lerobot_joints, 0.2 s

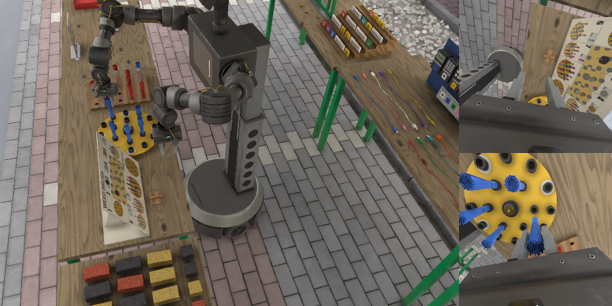R joints 99 22 -115 90 -69 9 93, 559 -193 1001, 0 0 -100, 91 -42 0, 26. L joints 130 45 -128 129 -67 16 -113, 420 320 1123, 0 0 -100, 98 -19 0, 42. Torso joints 834. Base. Camera 703 1362 2343, -31 -58 -75, -90 43 4
{"right_j1.pos": 99.2, "right_j2.pos": 21.6, "right_j3.pos": -114.7, "right_j4.pos": 90.2, "right_j5.pos": -69.0, "right_j6.pos": 8.7, "right_j7.pos": 93.2, "right_grip.pos": 23, "left_j1.pos": 129.5, "left_j2.pos": 45.2, "left_j3.pos": -128.1, "left_j4.pos": 129.0, "left_j5.pos": -67.2, "left_j6.pos": 15.8, "left_j7.pos": -113.3, "left_grip.pos": 38, "t1.pos": 834.2, "forward.pos": 0.0, "left.pos": 0.0, "turn_left.pos": 0.0}

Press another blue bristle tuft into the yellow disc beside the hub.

{"right_j1.pos": 95.5, "right_j2.pos": 19.5, "right_j3.pos": -115.2, "right_j4.pos": 87.2, "right_j5.pos": -66.9, "right_j6.pos": 6.2, "right_j7.pos": 92.7, "right_grip.pos": 12, "left_j1.pos": 129.6, "left_j2.pos": 45.1, "left_j3.pos": -128.0, "left_j4.pos": 129.2, "left_j5.pos": -67.1, "left_j6.pos": 15.9, "left_j7.pos": -112.9, "left_grip.pos": 38, "t1.pos": 834.2, "forward.pos": 0.0, "left.pos": 0.0, "turn_left.pos": 0.0}
